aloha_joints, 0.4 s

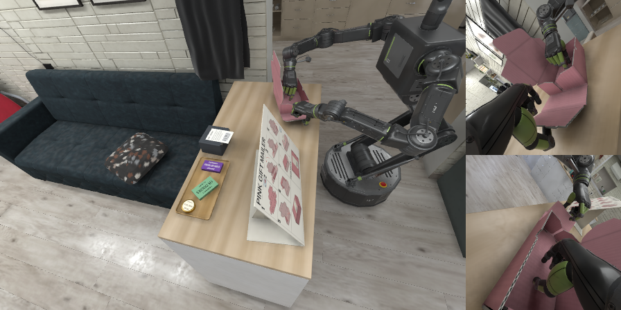R joints 78 23 -73 68 101 -68 -58, 569 -38 18, 15 2 -99, -7 100 1, 20, tips 16 24 124, 15 73 125, 6 43 74, -10 40 66, -21 39 59. L joints 54 54 -49 95 93 -46 -33, 563 192 48, 31 -25 -92, -50 78 -38, 27, tips 16 -18 106, 16 -76 108, 6 -44 75, -10 -40 66, -22 -39 60. Torso joints 362. Base. Camera 768 1011 761, 12 -65 -75, -99 -2 -13
[0.949, 0.940, -0.856, 1.666, 1.621, -0.804, -0.576, 0.28, 0.016, -0.018, 0.106, 0.016, -0.076, 0.108, 0.006, -0.044, 0.075, -0.010, -0.040, 0.066, -0.022, -0.039, 0.060, 1.359, 0.408, -1.277, 1.192, 1.760, -1.186, -1.016, 0.20, 0.016, 0.024, 0.124, 0.015, 0.073, 0.125, 0.006, 0.043, 0.074, -0.010, 0.040, 0.066, -0.021, 0.039, 0.059, 0.362, 0.000, 0.000, 0.000]

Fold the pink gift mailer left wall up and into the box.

[0.968, 0.877, -0.803, 1.681, 1.746, -0.766, -0.672, 0.28, 0.016, -0.018, 0.106, 0.017, -0.076, 0.107, 0.006, -0.044, 0.075, -0.009, -0.040, 0.066, -0.021, -0.039, 0.060, 1.338, 0.405, -1.284, 1.180, 1.759, -1.179, -1.031, 0.21, 0.017, 0.023, 0.125, 0.015, 0.073, 0.126, 0.006, 0.043, 0.074, -0.010, 0.040, 0.065, -0.021, 0.039, 0.059, 0.363, 0.000, 0.000, 0.000]
